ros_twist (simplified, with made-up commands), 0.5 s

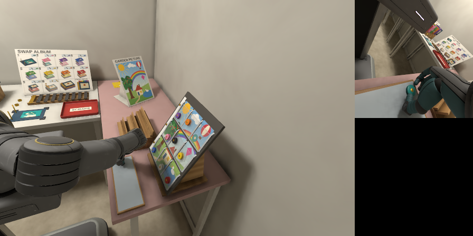R 349 88 15, -1 1 -100, -57 82 2, 14, tips 14 20 91, 14 58 91, 6 37 62. Base. Camera 333 -450 611, 39 73 -56, 91 -40 11

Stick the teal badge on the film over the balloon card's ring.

twist: {linear: {x: 0.001, y: 0.000, z: -0.003}, angular: {x: 0.00, y: 0.00, z: 0.00}}
gripper: {position: 0.000}
thumb: {thumb_x: -0.001, thumb_y: 0.011, thumb_z: -0.005}
index: {index_x: 0.001, index_y: -0.017, index_z: -0.006}
middle: {middle_x: 0.000, middle_y: 0.000, middle_z: -0.006}
cmd_vel: {linear: {x: 0.000, y: 0.000}, angular: {z: 0.000}}
